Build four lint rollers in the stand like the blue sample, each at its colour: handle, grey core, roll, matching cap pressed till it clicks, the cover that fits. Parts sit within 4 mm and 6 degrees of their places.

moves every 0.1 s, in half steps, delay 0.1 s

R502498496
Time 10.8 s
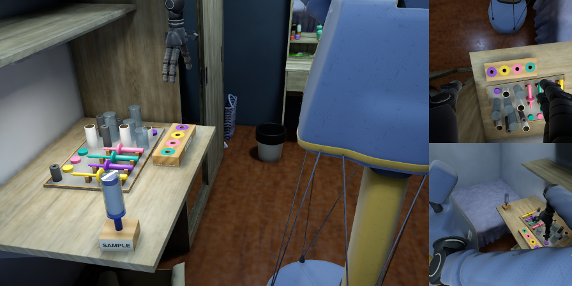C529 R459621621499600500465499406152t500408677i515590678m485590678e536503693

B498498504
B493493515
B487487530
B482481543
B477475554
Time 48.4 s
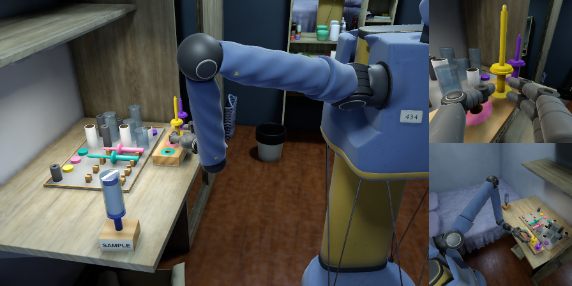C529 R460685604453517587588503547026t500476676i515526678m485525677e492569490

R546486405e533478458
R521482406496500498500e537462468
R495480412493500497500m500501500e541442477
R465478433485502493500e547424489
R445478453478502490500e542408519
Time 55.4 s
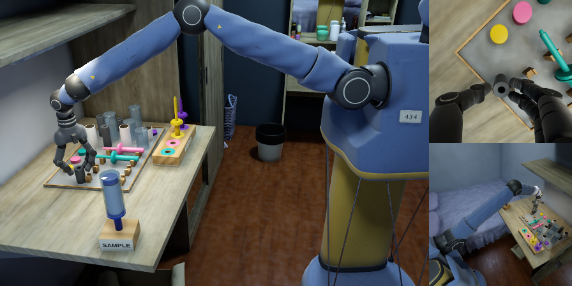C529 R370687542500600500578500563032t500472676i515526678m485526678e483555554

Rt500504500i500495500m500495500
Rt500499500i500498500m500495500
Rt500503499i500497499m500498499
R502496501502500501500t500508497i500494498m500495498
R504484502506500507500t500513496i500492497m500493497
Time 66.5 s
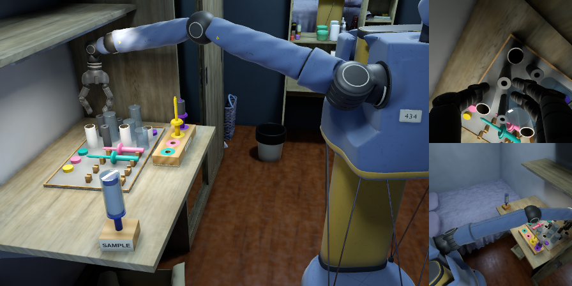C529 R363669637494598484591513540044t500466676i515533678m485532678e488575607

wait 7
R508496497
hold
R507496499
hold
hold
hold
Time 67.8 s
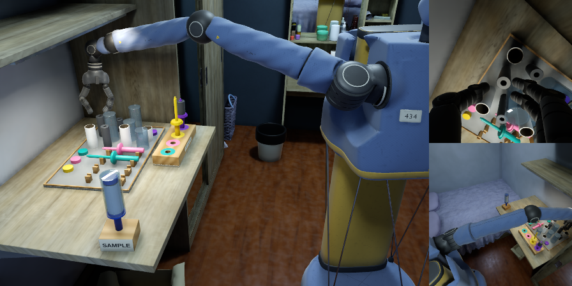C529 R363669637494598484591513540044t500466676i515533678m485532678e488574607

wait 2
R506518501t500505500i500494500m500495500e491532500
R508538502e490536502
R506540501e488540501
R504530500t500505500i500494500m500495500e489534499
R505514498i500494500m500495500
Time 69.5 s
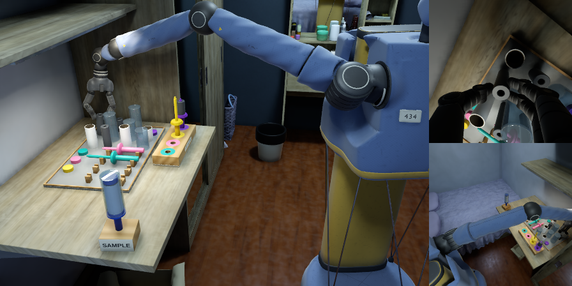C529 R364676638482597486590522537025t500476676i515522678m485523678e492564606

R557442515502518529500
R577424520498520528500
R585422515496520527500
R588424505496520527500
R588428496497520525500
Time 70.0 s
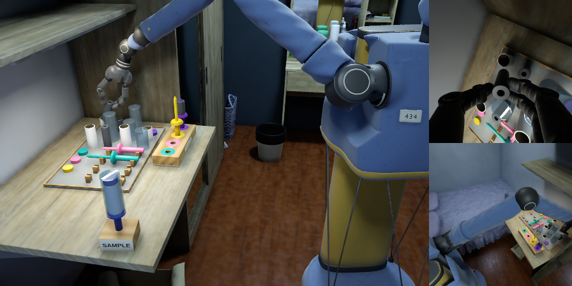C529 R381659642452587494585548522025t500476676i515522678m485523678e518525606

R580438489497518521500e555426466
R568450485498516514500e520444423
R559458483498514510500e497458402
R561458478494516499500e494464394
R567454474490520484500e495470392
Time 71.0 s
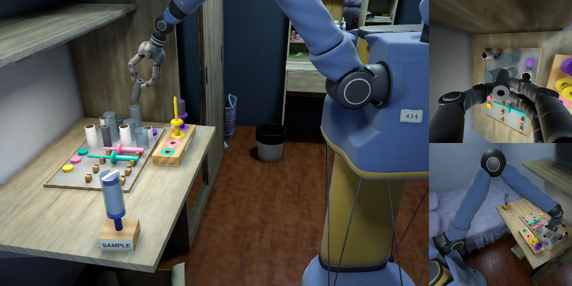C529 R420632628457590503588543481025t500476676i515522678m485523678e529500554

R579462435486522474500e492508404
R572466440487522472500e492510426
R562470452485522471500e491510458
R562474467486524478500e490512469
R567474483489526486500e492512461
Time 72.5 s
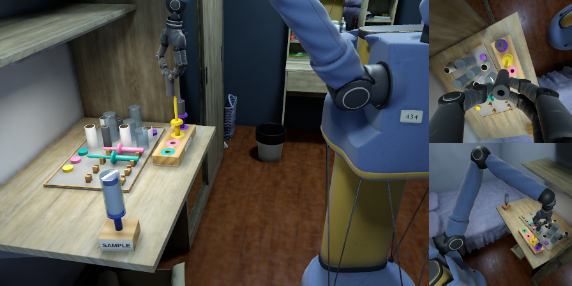C529 R450621613483598497580512441024t500476676i515522678m485523678e525505525

hold
R499498502
hold
R501498503
hold
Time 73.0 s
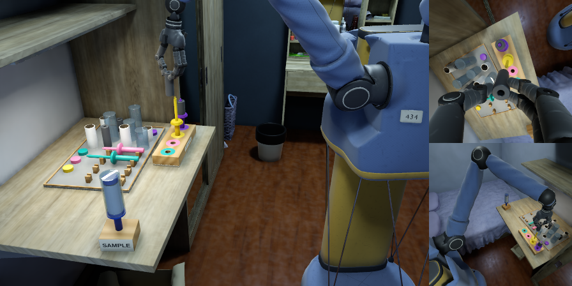C529 R449621613483599497580512441024t500476676i515522678m485523678e525505526

hold
hold
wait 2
R513502510496500498500
R521510521495500496500
R521516521495500496500
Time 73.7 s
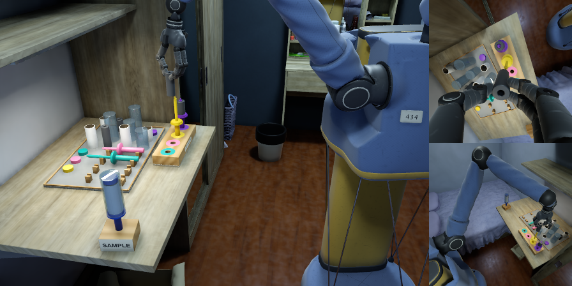C529 R452622616485599496580510441024t500476676i515522678m485523678e525505529

R514518513
R508520506
R504522502e475520502
R503528499501500498500
R503540499
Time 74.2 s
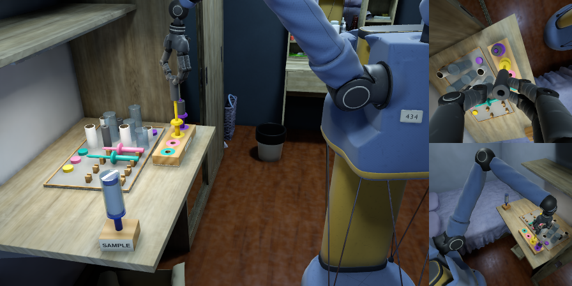C529 R453628617486599494580508441024t500476676i515522678m485523678e522507531

R502562501
R502578501e455540508
R504574502e455542506
R504558500e464534506
R504538500e473526505
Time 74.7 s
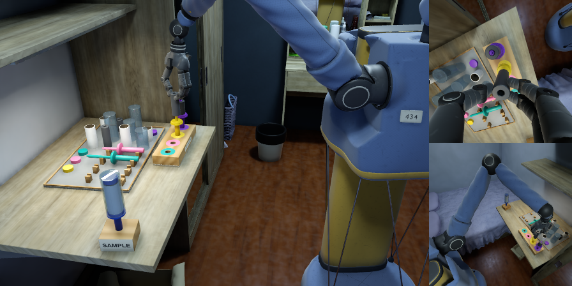C529 R453647617487599494580508441024t500476676i515522678m485523678e513514532

R504524500e480520504
R503510499e487514505
Re491508505
hold
hold
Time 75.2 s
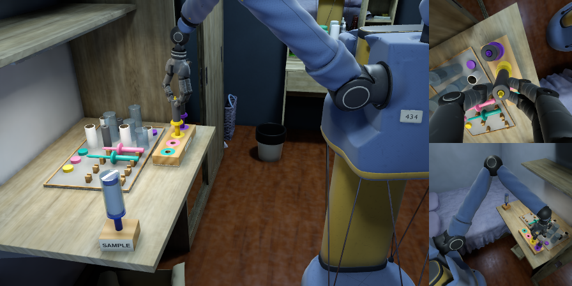C529 R453651617486599494580508441024t500476676i515522678m485523678e510517532

Rt500509498i500492498m500492498
R502496501t500503499i500497499m500497499
R502484501500492500500t500499500i500501500m500501500
R502472501503482499500t500498500i500502500m500502500
R500458500505474498500t500497500i500503500m500503500
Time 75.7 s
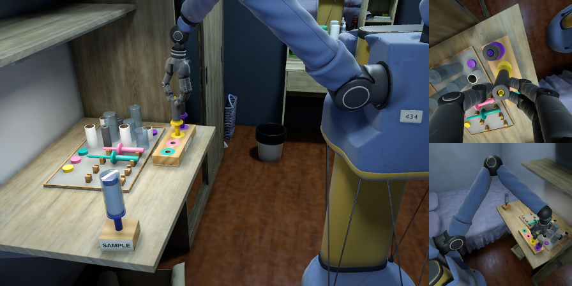C529 R453650617487599494583508445027t500474676i515523678m485524678e511517532

R496450498505468498500t500496500i500504500m500504500
R491448500505464498500t500489500i500513500m500512500e497504492
R484452501505462498500m500510500e493510497
R468466503503462497500i500509500m500508500e485514509
R454480505504462495500
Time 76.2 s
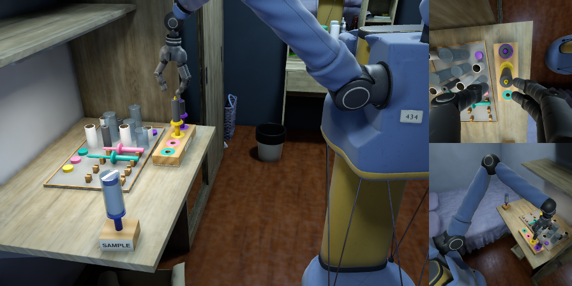C529 R449637617491599496597508478051t500463676i515536678m485536678e512517529

R443496509504464495500
R439508509503464497500
R443516509503464499500
R447524511503464499500
R451530510503464497500e453554525
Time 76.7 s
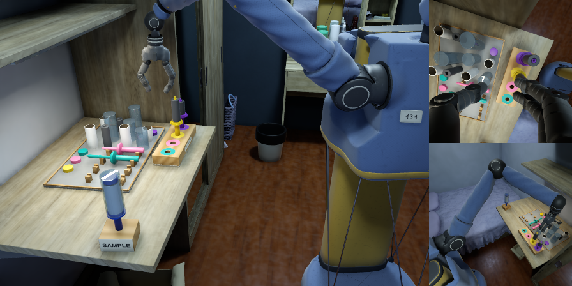C529 R434639620495600497599505510053t500462676i515537678m485537678e505522534

R456538510503464497500e454556523
R462548511503462499500e467540533
R468554512503464499500e470536537
R475562511503468499500
R480572510503472499500
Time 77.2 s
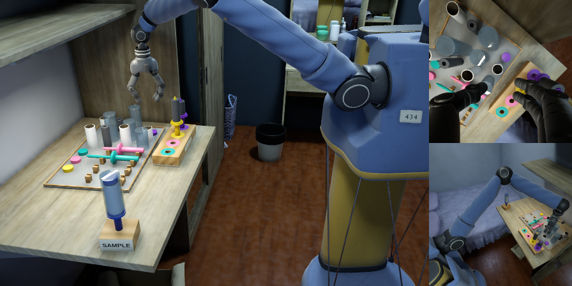C529 R422654623499600499589501546053t500462676i515537678m485537678e494536542

R486588507501484498500
R491594505
R497574505501500503500
R503548503e476544500
R504524500e483532499
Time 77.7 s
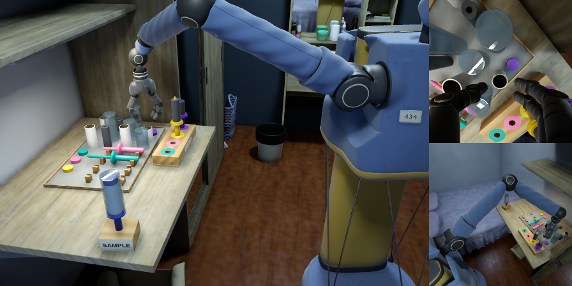C529 R419675625500600499585500552053t500462676i515537678m485537678e487547545

R503512499
hold
hold
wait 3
R503496497
hold
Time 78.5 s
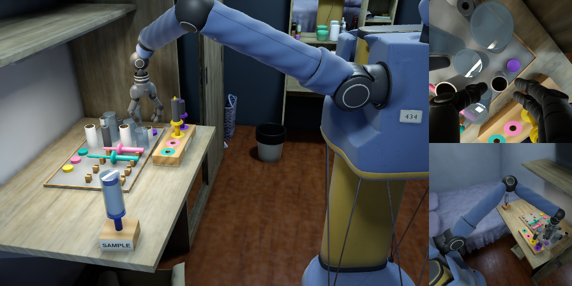C529 R419678625500600500585500552053t500462676i515537678m485537678e486550544

hold
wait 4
R499518497t500504500i500495500m500495500
R496540494
R498546495t500504500i500495500
R501534498t500504500i500495500m500495500
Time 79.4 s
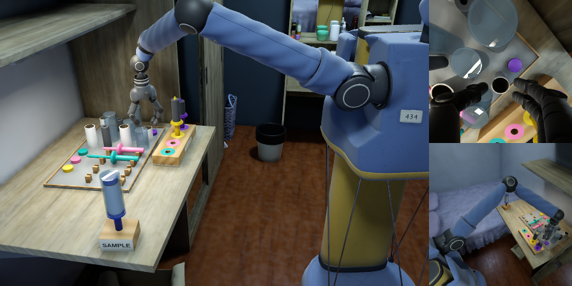C529 R418684624500600499585500552046t500465676i515533678m485533678e484554544

R503514499t500504500i500495500m500495500
Rt500504500i500495500
R503496499t500504500i500495500m500496500
Rt500499500i500494500m500495500
Rt500501500i500499500m500499500
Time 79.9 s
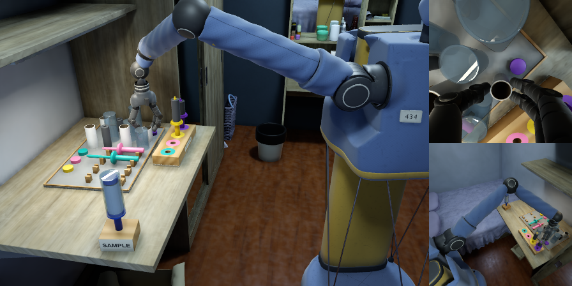C529 R418687624500600500585501552036t500469676i515528678m485528678e483555544

R503494499t500503499i500499499
R503476499
R503452499500502500500t500504499i500498499m500499499
R503422499500504500500
R504404500501504498500
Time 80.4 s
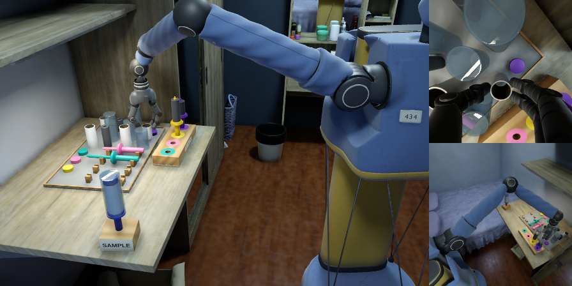C529 R418680624500600500586500551035t500470676i515527678m485528678e486549544

R508396502500504500500e522460506
R512396503500504500500
R521398507500506500500
R531402510500508500500e546430525
R541406512498508499500e550428525
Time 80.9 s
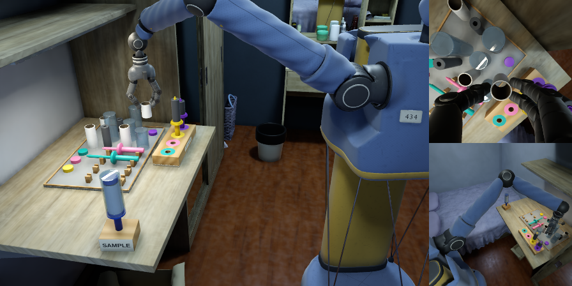C529 R421656625499600500588500548035t500470676i515527678m485528678e493537543

R550408512498506499500
R560416514501506498500
R568428514501508498500
R583450512501508498500
R593476512498506499500e516486474
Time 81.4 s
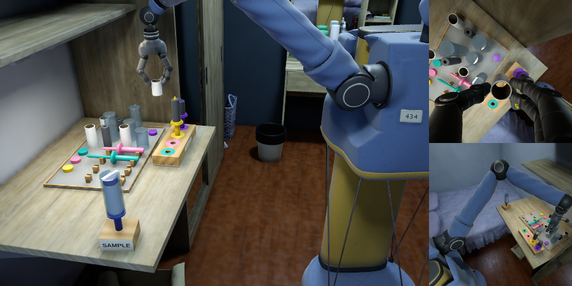C529 R435633629499600500591500542035t500470676i515527678m485528678e507519543

R593510508498506499500
R584536504501506498500
R557540500
R529532498
R514520498
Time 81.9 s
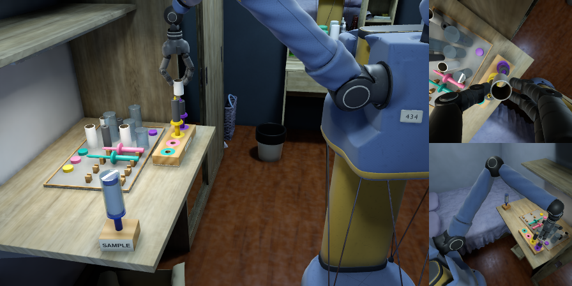C529 R456636630499600500593501537035t500470676i515527678m485528678e509518535

R510510498
hold
R504498500
hold
hold
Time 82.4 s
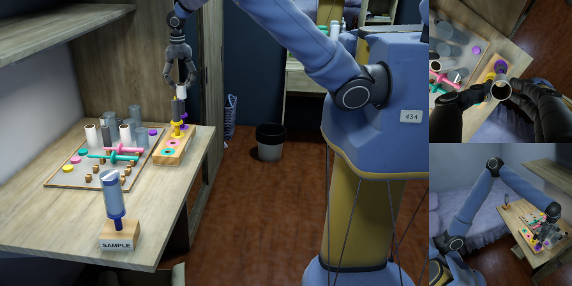C529 R458639630500600500593500537035t500470676i515527678m485528678e508520533

hold
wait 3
R497506512
R492514523
R491518524
R494518517502500501500e486512520
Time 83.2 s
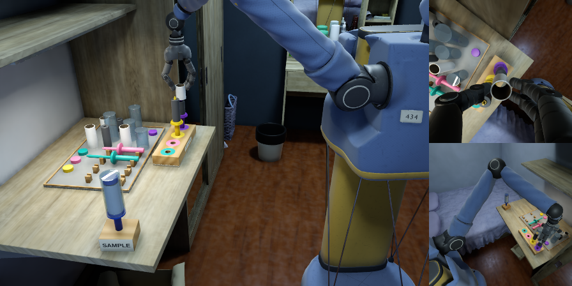C529 R457642633500600500593500537035t500470676i515527678m485528678e506521536

R500520509
R504518502
R503510499
hold
hold
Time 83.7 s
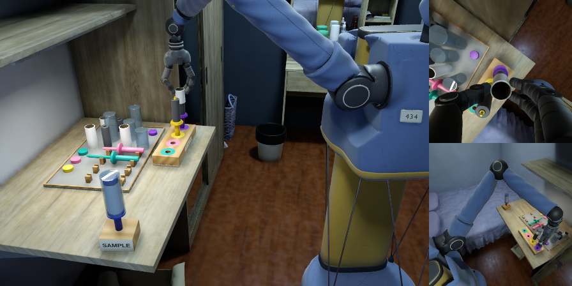C529 R456646635500600501593500537035t500470676i515527678m485528678e504523539

hold
R503516499
R503536499
R503550499
R502552501
R503540499
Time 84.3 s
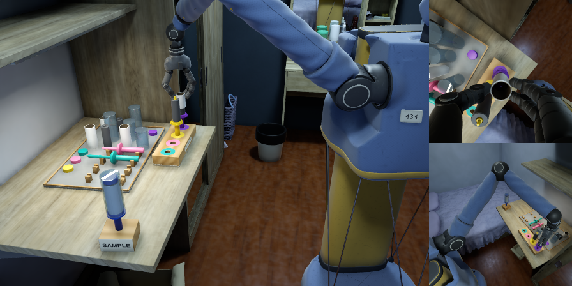C529 R456655635500600501593500537035t500470676i515527678m485528678e500527540

R503522499
R504508500
hold
R503498499
hold
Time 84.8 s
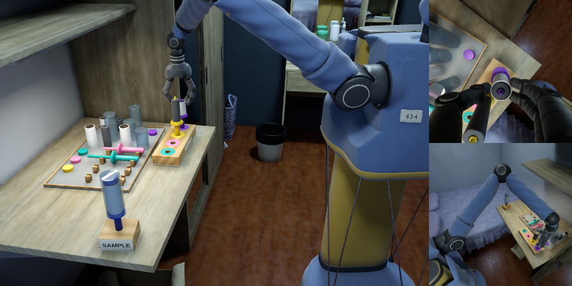C529 R456660635500600501593500537035t500470676i515527678m485528678e499529540

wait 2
Rt500501500i500499500m500499500
R503494499t500499500i500500501m500500501
R501482498500508500500t500498500i500502500m500502500
R500466500500518500500t500497500i500503500m500503500
R496448500500526500500t500496500i500504499m500504499e516478508
R489440499499532502500t500497500i500505500m500504500
